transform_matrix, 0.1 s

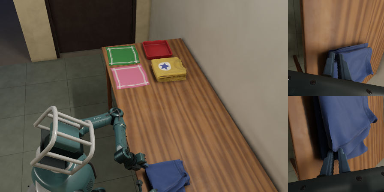R 451 -125 52, 65 27 -71, 71 11 69, 12. L 431 65 54, 62 6 -78, 78 -13 61, 9. Base. Camera 160 -677 1384, 22 67 -71, 97 -26 5
right matrix: -0.266 0.711 0.651 0.451 0.957 0.115 0.266 -0.125 0.114 0.694 -0.711 0.052; gripper: 0.012
left matrix: 0.069 0.782 0.619 0.431 0.990 -0.131 0.055 0.065 0.124 0.609 -0.783 0.054; gripper: 0.009
base: 0.000 0.000 0.000

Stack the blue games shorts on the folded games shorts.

right matrix: -0.267 0.710 0.652 0.447 0.957 0.116 0.266 -0.126 0.113 0.695 -0.711 0.054; gripper: 0.018
left matrix: 0.070 0.784 0.617 0.427 0.990 -0.131 0.055 0.066 0.124 0.607 -0.785 0.056; gripper: 0.018
